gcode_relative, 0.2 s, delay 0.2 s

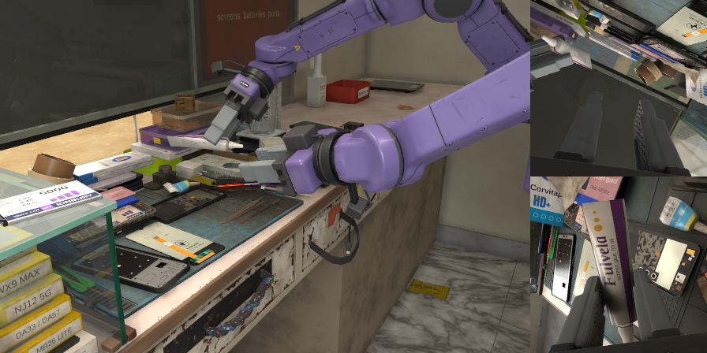R 664 -345 121, 65 32 -69, -24 -77 -59, 30. L 629 -125 143, 58 -77 -26, 73 63 -26, 32. Camera 775 547 378, -21 -91 -35, -97 23 0

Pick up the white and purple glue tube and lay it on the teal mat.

T1 G91 G1 X4.4 Y21.3 Z-0.2 A5.7 B-0.4 C-5.4 S20.0
T2 G91 G1 X3.3 Y-3.1 Z-1.3 A5.0 B-6.2 C-2.4 S32.3
